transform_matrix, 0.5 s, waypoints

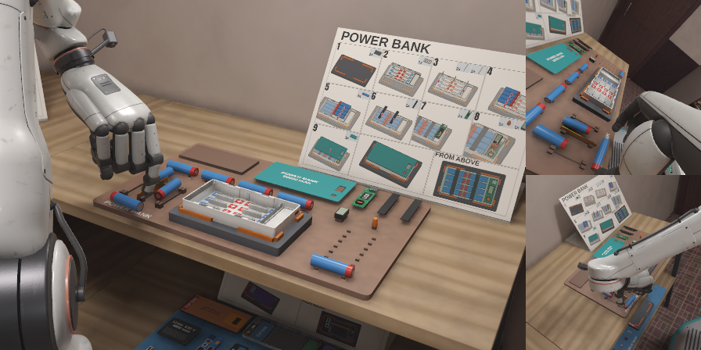R 519 156 66, 0 -1 -100, -26 -97 1, 49, tips 21 18 176, 21 115 178, 9 61 105, -14 57 94, -30 56 84. Camera -298 -366 527, 86 29 -43, 34 -94 4
matrix: 0.967 -0.255 -0.002 0.519 -0.255 -0.967 -0.009 0.156 0.001 0.010 -1.000 0.066; gripper: 0.049; thumb: 0.021 0.018 0.176; index: 0.021 0.115 0.178; middle: 0.009 0.061 0.105; ring: -0.014 0.057 0.094; little: -0.030 0.056 0.084

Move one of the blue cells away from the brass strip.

matrix: 0.967 -0.254 -0.002 0.519 -0.254 -0.967 -0.002 0.159 -0.001 0.003 -1.000 0.033; thumb: 0.021 0.017 0.176
